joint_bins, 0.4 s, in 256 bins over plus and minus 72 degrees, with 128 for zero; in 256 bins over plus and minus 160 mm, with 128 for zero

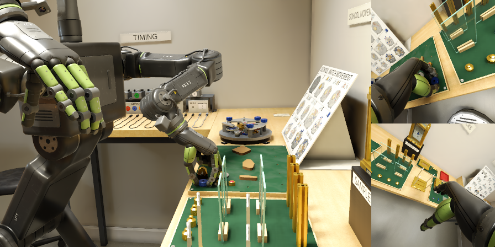R joints -18 79 60 116 86 -97 17, 350 -458 254, 0 0 -100, 100 0 0, 96, tips 15 -12 123, 21 106 124, 4 106 125, -13 107 122, -28 104 102. L joints 89 0 -104 103 55 -98 125, 417 -60 17, 0 0 -100, -94 -35 0, 17, tips 15 -31 124, 24 -62 126, 7 -63 125, -9 -40 62, -21 -40 55. Torso joints 429. Base. Camera 683 -835 344, -36 91 -21, 93 35 -5

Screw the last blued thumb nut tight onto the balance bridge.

128 128 128 128 128 128 128 255 128 128 128 128 128 128 128 128 128 128 128 128 128 128 128 130 129 131 129 130 126 127 6 128 128 128 128 128 128 128 128 128 128 128 127 128 128 126 128 128 128 128
